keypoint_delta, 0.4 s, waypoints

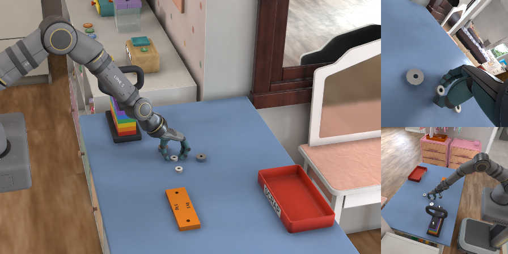R -33 1068 1586, 0 100 0, 97 0 26, 30, tips 12 18 104, 20 61 106, 6 61 105. Base. Camera 1081, 1 52 85, 100 -2 0

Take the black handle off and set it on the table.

R499423502494500499502501503t500499500i500499500m500499500 B500500500
